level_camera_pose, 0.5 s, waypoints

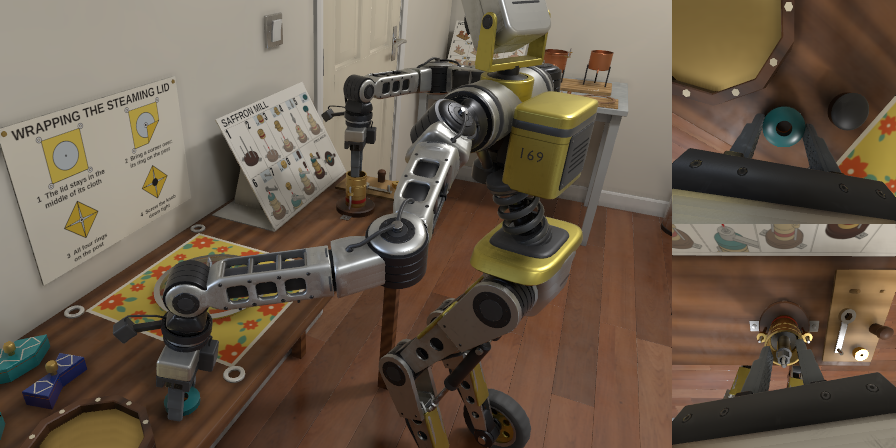R 60 529 1274, 0 100 0, 21 0 98, 32. L -229 626 589, -17 98 1, 6 0 100, 53. Base. Camera 645, 1 48 88, 100 -1 0
R515632568500600500521500598032 L443656397483598501506500600053 B500500500

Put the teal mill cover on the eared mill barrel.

R517621573499600500520500598042 L443642398483598501506500600043
